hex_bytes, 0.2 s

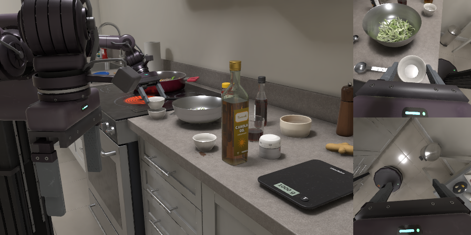R -145 218 431, 0 100 0, -17 0 -99, 110. L -102 342 1395, 43 73 -54, -78 0 -62, 75. Base. Camera 426, -1 29 96, 100 4 0

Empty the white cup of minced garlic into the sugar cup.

8008008008008008000007577FC8B780080080068B800800800
